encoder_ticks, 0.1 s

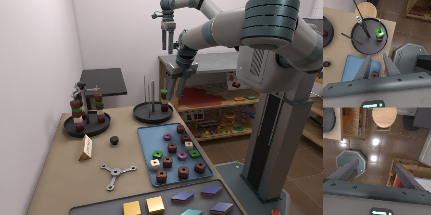R joints -6 114 17 124 -64 85 -142, 408 -444 237, 0 0 -100, 0 -100 0, 128. L joints 111 30 -108 123 -86 57 23, 511 25 133, 12 -30 -95, -93 -37 0, 41. Torso joints 678. Base. Camera 775 837 496, -23 -87 -44, -97 25 1
1978,3347,2245,3459,1317,3012,430,128,3312,2394,818,3447,1070,2692,2306,41,678,0,0,2048

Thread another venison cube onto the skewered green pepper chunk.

1978,3348,2245,3459,1317,3013,430,128,3280,2473,808,3451,1107,2694,2074,41,678,0,0,2048
